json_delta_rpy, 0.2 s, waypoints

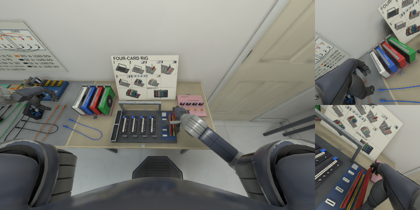R 357 -106 77, 1 6 -100, 100 1 1, 96, tips 16 -22 117, 21 123 114, 4 109 121, -12 111 119, -29 109 99. L 391 531 208, 0 0 -100, -100 0 0, 37, tips 15 -21 124, 24 -73 125, 7 -73 125, -10 -40 66, -22 -39 60. Base. Head 0 57. Camera 101 1 646, 54 0 -84, 0 -100 0

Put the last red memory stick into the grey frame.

{"right": {"position": {"x": -7.1, "y": 5.1, "z": -22.4}, "rotation": {"roll": -0.1, "pitch": 0.6, "yaw": -3.0}, "thumb": {"thumb_x": -1.0, "thumb_y": 0.0, "thumb_z": -1.0}, "index": {"index_x": -1.0, "index_y": -16.0, "index_z": 7.0}, "middle": {"middle_x": 0.0, "middle_y": 3.0, "middle_z": -1.0}, "little": {"little_x": 0.0, "little_y": 0.1, "little_z": 0.2}}, "left": {"position": {"x": 0.0, "y": 0.1, "z": -0.1}, "thumb": {"thumb_x": 0.1, "thumb_y": 0.2, "thumb_z": 0.0}, "index": {"index_x": 0.0, "index_y": -0.1, "index_z": 0.0}, "middle": {"middle_x": 0.0, "middle_y": -0.1, "middle_z": 0.0}, "ring": {"ring_x": 0.0, "ring_y": 0.1, "ring_z": -0.1}, "little": {"little_x": 0.2, "little_y": 0.0, "little_z": 0.1}}, "base": {"forward": 0.0, "left": 0.1, "turn_left": 0.0}, "head": {"pan": -0.1, "tilt": -0.1}}
